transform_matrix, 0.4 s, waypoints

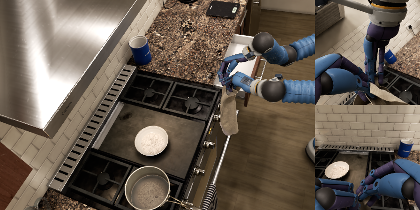R 973 -205 1257, 53 39 -75, 51 -86 -8, 0, tips 13 42 143, 23 47 143, 6 51 144, -11 42 138. L 951 -167 1259, 10 -47 -87, -45 76 -47, 0, tips 9 -38 143, 17 -47 144, 4 -48 145, -11 -42 138. Camera 1418 565 2310, -9 -61 -79, -92 36 -17
right matrix: 0.675 0.508 0.535 0.973 0.341 -0.858 0.385 -0.205 0.655 -0.078 -0.752 1.257; gripper: 0.000; thumb: 0.013 0.042 0.143; index: 0.023 0.047 0.143; middle: 0.006 0.051 0.144; ring: -0.011 0.042 0.138
left matrix: -0.888 -0.448 0.103 0.951 -0.440 0.762 -0.475 -0.167 0.134 -0.467 -0.874 1.259; gripper: 0.000; thumb: 0.009 -0.038 0.143; index: 0.017 -0.047 0.144; middle: 0.004 -0.048 0.145; ring: -0.011 -0.042 0.138

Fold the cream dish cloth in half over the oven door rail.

right matrix: 0.675 0.508 0.535 0.973 0.340 -0.858 0.385 -0.205 0.654 -0.078 -0.752 1.257; thumb: 0.018 0.069 0.137; index: 0.019 0.032 0.134; middle: 0.006 0.037 0.137; ring: -0.011 0.041 0.138
left matrix: -0.888 -0.448 0.103 0.952 -0.440 0.762 -0.475 -0.167 0.134 -0.467 -0.874 1.259; thumb: 0.017 -0.066 0.138; index: 0.018 -0.028 0.134; middle: 0.005 -0.036 0.138; ring: -0.011 -0.043 0.138
